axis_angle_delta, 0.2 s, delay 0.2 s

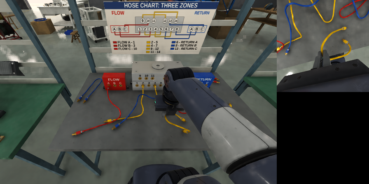R 315 30 165, 14 -1 -99, 0 -100 1, 6. Base. Head 0 44. Camera 22 153 585, 72 0 -69, 0 -100 0

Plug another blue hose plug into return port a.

position: 0.2 6.5 -7.8; rotation: 0.75 -0.66 0.01 0.7; gripper: 0.0
base: 0.0 0.0 0.0
head: -0.1 0.1
